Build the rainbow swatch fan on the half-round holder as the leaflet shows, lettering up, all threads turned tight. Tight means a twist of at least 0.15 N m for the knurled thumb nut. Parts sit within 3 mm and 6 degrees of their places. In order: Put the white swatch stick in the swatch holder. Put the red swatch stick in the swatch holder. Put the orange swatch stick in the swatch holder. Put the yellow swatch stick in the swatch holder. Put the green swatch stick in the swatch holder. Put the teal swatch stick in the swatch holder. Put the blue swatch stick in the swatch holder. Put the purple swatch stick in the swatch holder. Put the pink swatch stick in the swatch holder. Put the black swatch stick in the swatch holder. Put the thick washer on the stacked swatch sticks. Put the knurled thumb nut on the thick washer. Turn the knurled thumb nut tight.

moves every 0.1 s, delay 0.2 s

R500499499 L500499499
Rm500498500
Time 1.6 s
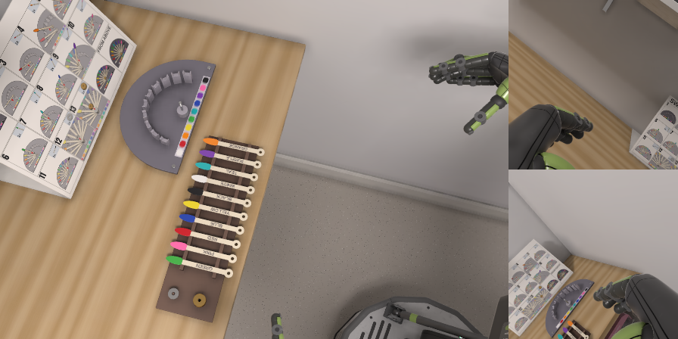C568 R575668350413539469473515595096t515488623i521606624m504606625r487607622l472604602e655710368 L492693262462535586591497542096t515512623i521394624m504394625r487393622l472396602e513719172

Ri498500500m500481499r500489501l500498501
Ri496500500m500456485r500458494l502476507
Ri495500500m502444462r502436467l506446496
Rm502458456r503448447l507438468
Ri498500500m502481468r502475456l504461454
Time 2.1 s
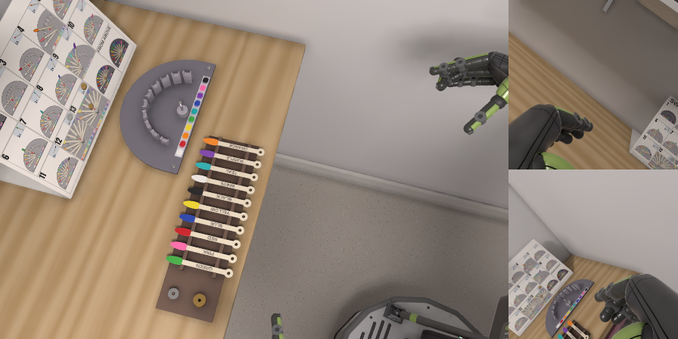C568 R575668350413539469473516595087t515488623i518605624m504573618r487578620l473590608e655710368 L492693262462535586591497542096t515512623i521394624m504394625r487393622l472396602e513719172

Rl502488462
Rm500499494l500500484
Rt500501500i499499500m500500495r500501495l501501494
Rt500511501i499489501
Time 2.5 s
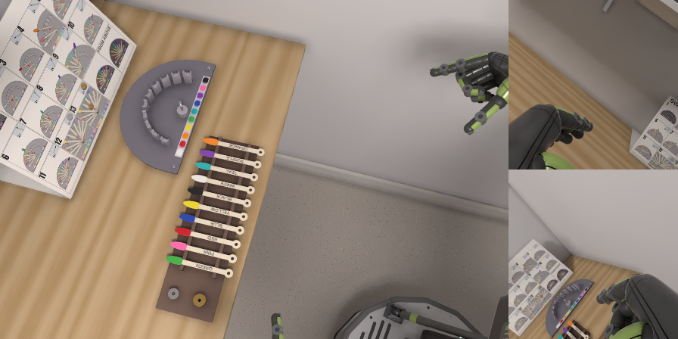C568 R575668350413539469473516595072t515488623i516605624m506543579r490539571l478538565e655710368 L492693262462535586591497542096t515512623i521394624m504394625r487393622l472396602e513719172

R500497499t500514501
Rt500514499i500485496
Rt500511493i500487489
Rt500513485i501486483
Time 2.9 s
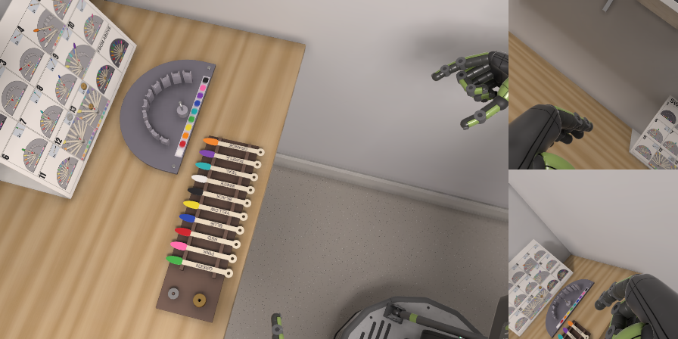C568 R575668350413539469473515595055t515499624i515595625m506543574r490540567l479539559e655709368 L492693262462535586591497542096t515512623i521394624m504394625r487393622l472396602e513719172

Rt500511485i501489487
Rt501511489i502490493
Rt502513495i502490499
Rt502515498i502488500
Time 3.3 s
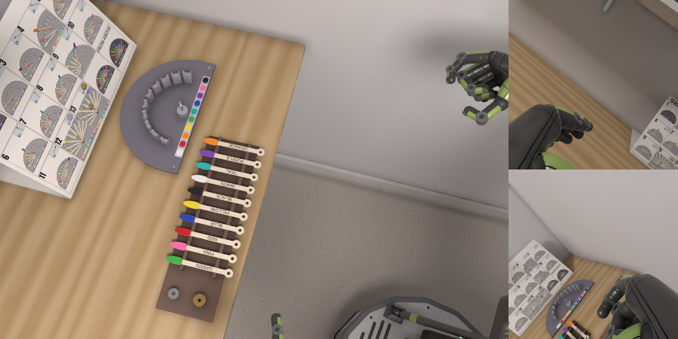C568 R575668350413539469473515595030t516515610i516577608m506543574r490540567l479539559e655709368 L492693262462535586591497542096t515512623i521394624m504394625r487393622l472396602e513719172

R500498498t501510499i500495500
Ri500495500
Rt500502500i500497500
Rt499495500i500497499
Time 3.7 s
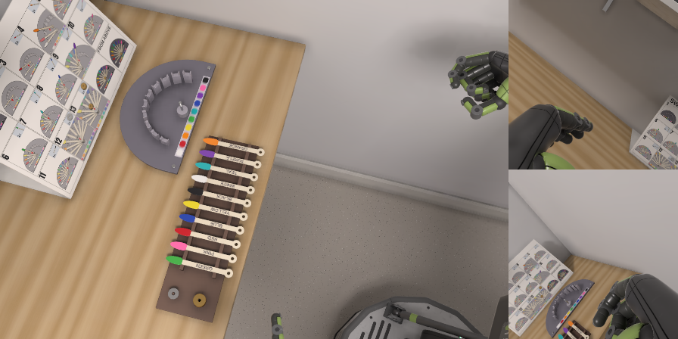C568 R575668350413539469473515595010t517529607i517566608m506543574r490540567l479539559e655709368 L492693262462535586591497542096t515512623i521394624m504394625r487393622l472396602e513719172

Rt500502498i502490496m500500498r500500497l500500498
Rt500500499i500498499m500500501r500500499l500499500
R500495498t501507497i501494497m500500499r500501498l500500499e500496500 L500496499e500496500
R500489498t500501501i499504502m500500501r500500501l500500501e500490500 L500490499e500490500
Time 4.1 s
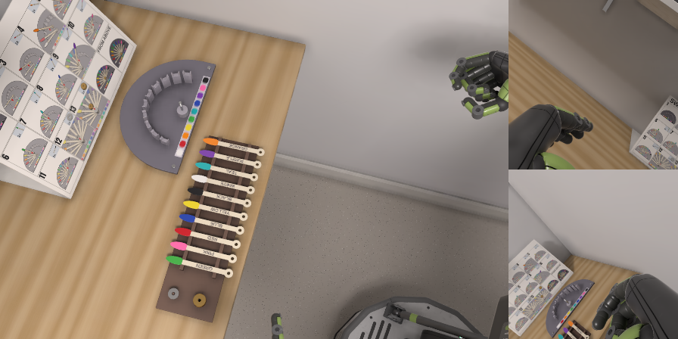C568 R575668350413539469473515595007t517529606i519559606m506543573r490540565l479539558e655709368 L492693262462535586591497542096t515512623i521394624m504394625r487393622l472396602e513719172

R500483499l500500501e500484500 L500483499e500484500
R499478499e501479500 L500478499e500480501
R500473499e502473500 L500473499e499476502
R500472499e501472501 L500473499e499475502
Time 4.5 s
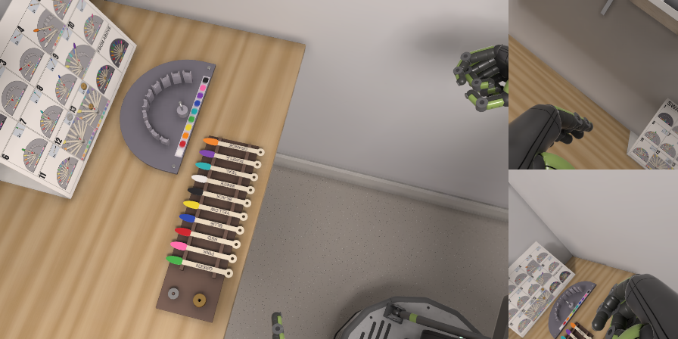C568 R575662350413539469473515595006t517532606i518562608m506543574r490540566l478539559e655704368 L492688262462535586591497542096t515512623i521394624m504394625r487393622l472396602e513715173

R500476499e500477500 L500476499e499477500
R500479499e500480500 L500478499e500479499
R500477498e500478500 L500477498e500479500
R500477498e500478500 L500477498e500479500
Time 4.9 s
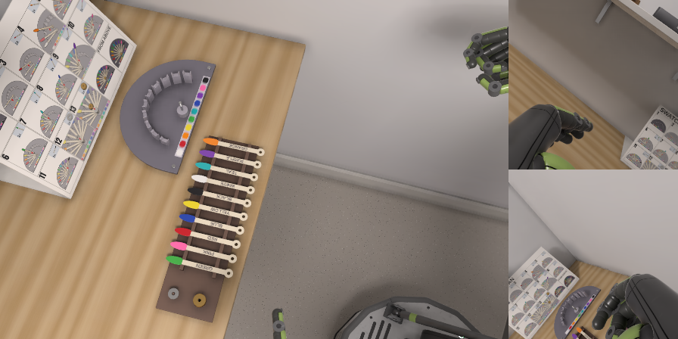C568 R574651350413539469474516595007t517531606i518562608m506543574r490540566l478539559e656693368 L492677262462535586591497542096t515512623i521394624m504394625r487393622l472396602e512705173

R500478499e500479500 L500479499e500479500
R500479499e500481500 L500480499e500480499
R501480499e499482500 L500480499e501481499
R501478498e500480500 L500478499e500479500
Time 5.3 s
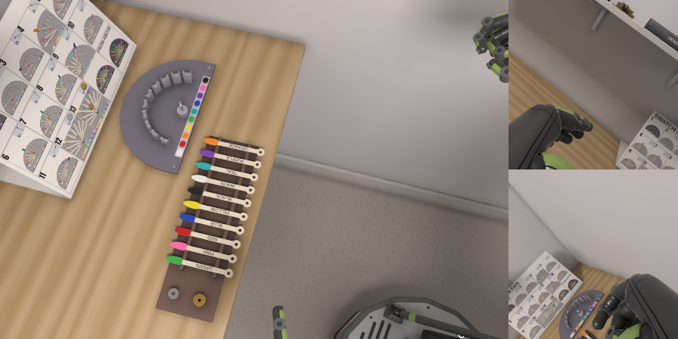C568 R574642350413539469474516595007t517531606i518562608m506543574r490540566l478539559e656683368 L492668262462535586591497542096t515512623i521394624m504394625r487393622l472396602e512695173

R500478498e500479500 L501478499e500479500
R500479498e499481500 L501480498e501479499
R501483499e498486499 L501484498e502482497
R501489499e498492499 L500489498e502487497
